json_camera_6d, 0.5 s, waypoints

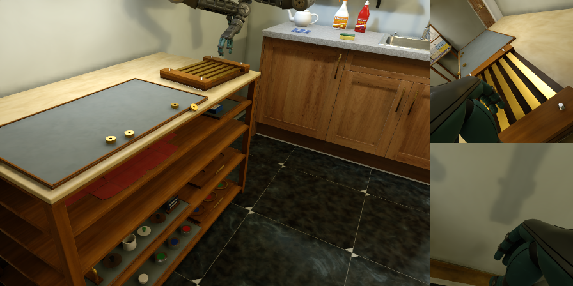R 121 -761 1974, -5 86 50, -67 -40 62, 26, tips 15 27 124, 24 67 125, 6 67 125, -10 40 66. L 58 -478 1603, -5 87 49, 60 -37 72, 64, tips 15 -8 124, 23 -87 126, 6 -86 125, -10 -41 66. Base. Camera 1295, 5 -87 -50
{"right": {"position": [0.121, -0.761, 1.974], "rotation": [-0.737, 0.305, -0.603, -0.674, -0.399, 0.622], "gripper": 0.026, "thumb": [0.015, 0.027, 0.124], "index": [0.024, 0.067, 0.125], "middle": [0.006, 0.067, 0.125], "ring": [-0.010, 0.040, 0.066]}, "left": {"position": [0.058, -0.478, 1.603], "rotation": [-0.802, -0.327, 0.500, 0.595, -0.366, 0.715], "gripper": 0.064, "thumb": [0.015, -0.008, 0.124], "index": [0.023, -0.087, 0.126], "middle": [0.006, -0.086, 0.125], "ring": [-0.010, -0.041, 0.066]}, "base": [0.000, 0.000, 0.000]}

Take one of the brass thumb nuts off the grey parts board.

{"right": {"position": [0.121, -0.761, 1.974], "rotation": [-0.737, 0.305, -0.603, -0.674, -0.398, 0.622], "gripper": 0.026, "thumb": [0.015, 0.027, 0.124], "index": [0.024, 0.067, 0.126], "middle": [0.006, 0.067, 0.126], "ring": [-0.010, 0.040, 0.066]}, "left": {"position": [0.058, -0.487, 1.598], "rotation": [-0.802, -0.328, 0.499, 0.595, -0.363, 0.717], "gripper": 0.064, "thumb": [0.015, -0.008, 0.124], "index": [0.024, -0.087, 0.126], "middle": [0.007, -0.086, 0.125], "ring": [-0.010, -0.041, 0.065]}, "base": [0.000, 0.000, 0.000]}
